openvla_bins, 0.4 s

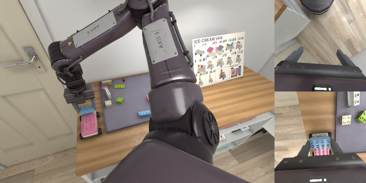R -240 78 595, 0 73 68, 95 -21 22, 62. L -442 267 307, 0 73 68, -45 61 -65, 110. Base. Head -63 43. Camera 546, 0 -73 -69

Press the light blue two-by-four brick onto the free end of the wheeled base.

128 136 137 128 128 128 122 128 128 128 128 128 128 255 128 128 128 128 128
